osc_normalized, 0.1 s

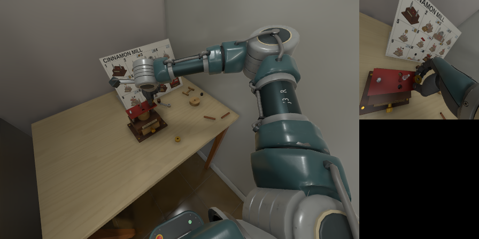R 594 -90 143, 1 0 -100, 97 -22 1, 19, tips 15 29 124, 24 64 126, 5 63 125, -10 43 56, -22 42 51. Base. Camera 125 -34 554, 58 -25 -77, -40 -92 0

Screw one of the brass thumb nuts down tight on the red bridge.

[-0.001, -0.002, 0.001, 0.000, 0.000, 0.000, 0.58, 0.000, -0.021, 0.004, 0.003, 0.013, 0.004, 0.000, 0.014, 0.004, 0.000, 0.000, 0.000, 0.000, 0.000, 0.000, 0.000, 0.000, 0.000]
